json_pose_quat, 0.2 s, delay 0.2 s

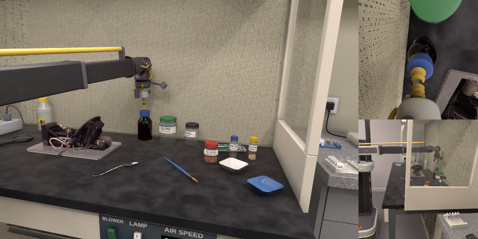R 314 926 144, 3 11 -99, 31 -95 -9, 40. Camera 613 -92 337, -13 97 -22, 99 14 3
{"arm": {"position": [0.314, 0.926, 0.144], "rotation": [0.052, -0.986, -0.157, -0.024], "gripper": 0.040}}

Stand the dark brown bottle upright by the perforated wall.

{"arm": {"position": [0.307, 0.887, 0.193], "rotation": [0.201, -0.962, -0.154, -0.097]}}
